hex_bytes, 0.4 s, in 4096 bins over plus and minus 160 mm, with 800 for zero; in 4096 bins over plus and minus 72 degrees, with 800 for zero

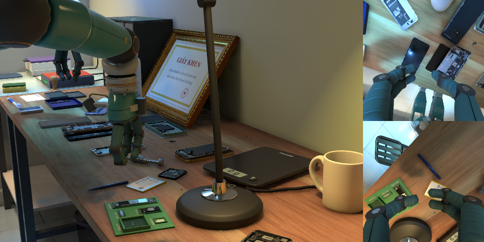R -119 326 956, 0 100 0, 21 0 98, 17, tips 0 -18 130, 12 17 131, -12 17 131. L -346 235 1519, 0 100 0, 73 0 -69, 32, tips 0 25 145, 12 -24 146, -12 -24 147. Base. Camera 391, -1 25 97, 100 2 0

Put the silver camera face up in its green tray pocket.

86A9AD80C801809638DC4800800800800800800800800800800800800800800800BFA800800800800800800800800800800800800
